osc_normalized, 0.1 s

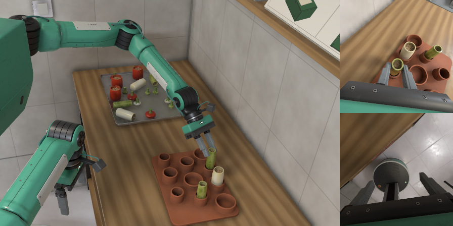R 397 -150 1040, 0 0 -100, 0 -100 0, 110. L 744 223 960, 54 -43 -72, -61 -79 1, 27. Base. Camera 767 -844 1854, -13 81 -57, 98 19 5

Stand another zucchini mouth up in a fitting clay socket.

[0.000, 0.000, 0.000, 0.000, 0.000, 0.000, -1.00, 0.004, -0.002, -0.038, 0.000, 0.000, 0.000, 0.59, 0.000, 0.000, 0.000]
